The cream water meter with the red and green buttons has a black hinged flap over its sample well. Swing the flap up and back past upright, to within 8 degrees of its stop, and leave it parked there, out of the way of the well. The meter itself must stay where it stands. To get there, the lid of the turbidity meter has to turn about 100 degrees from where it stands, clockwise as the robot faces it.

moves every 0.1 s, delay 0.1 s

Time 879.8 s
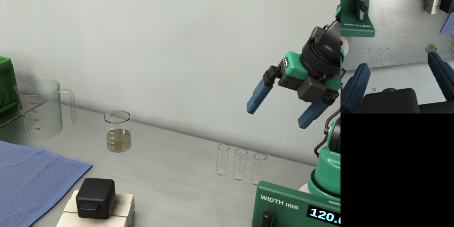C529 R542569374469589533405469496076

hold
R492502502498500501500
R481506506494499504500
R468511509490498505500
R456515512486498506500
R449517514484498505500
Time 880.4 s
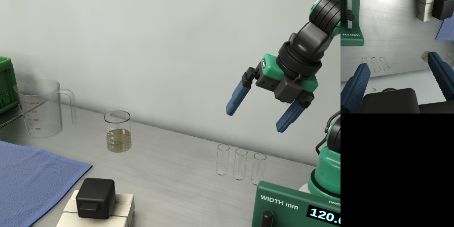C529 R529573377463591519407463498076

R449518515483498504500
R449519514483498502500
R449521515483498501500
R450521514483498499500
R451522513483498496500
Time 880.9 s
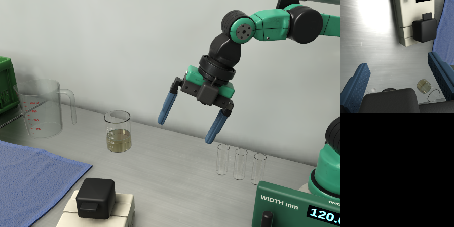C529 R502584385461592490408462507076

R452523512484498494500
R452525512485498492500
R456525510486498491500
R458526509487498490500
R463526507489498489500
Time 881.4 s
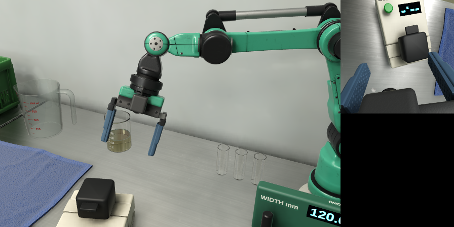C529 R481596391474590466403477512076

R469525504491498489500
R474524501493498490500
R482522498495498491500
R489519496496499492500
R495512496
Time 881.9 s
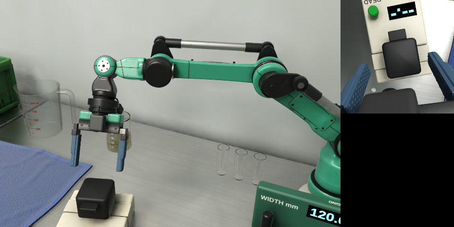C529 R467609391494588452401499510076

R498505498
R500501500500500500500
hold
R500501500
R499509496
R499519491500499499500
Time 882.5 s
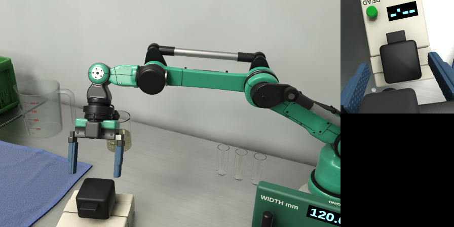C529 R466611391495587452401500510076

R499525488
R499524488500500500497
R499518490
R499512493
R500506496
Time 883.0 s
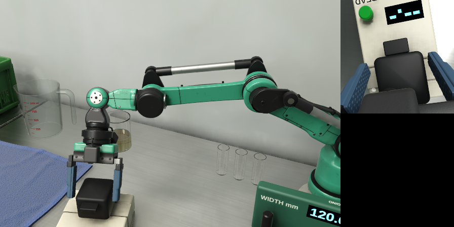C529 R466621386495587451400500510076

R500502499501500500497
hold
R500500500500500500497
hold
R500500500500500500497
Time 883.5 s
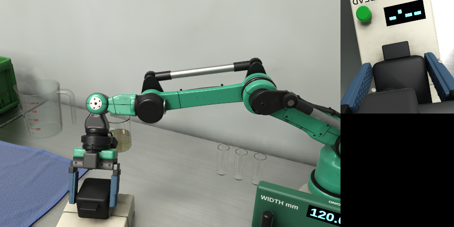C529 R466623385495588452400500510067

hold
R500500500500500500497
hold
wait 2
R500499500
R500496503
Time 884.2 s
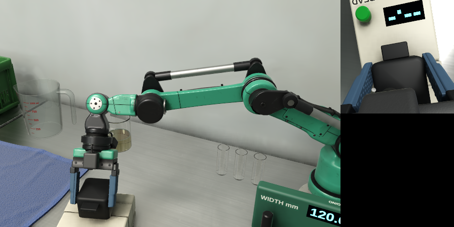C529 R466623385495588452400500510062

R501491507
R501488514
R502486519501500500500
R502487524
R503491527
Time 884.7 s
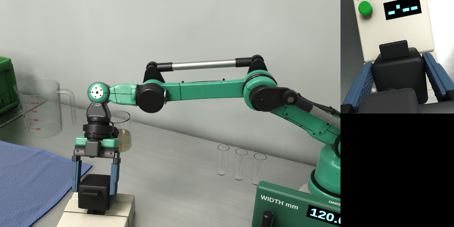C529 R466618390495588452400500510062

R503496530501500500500
R503501529502500499500
R502506528
R502510525501500500500
R502512521
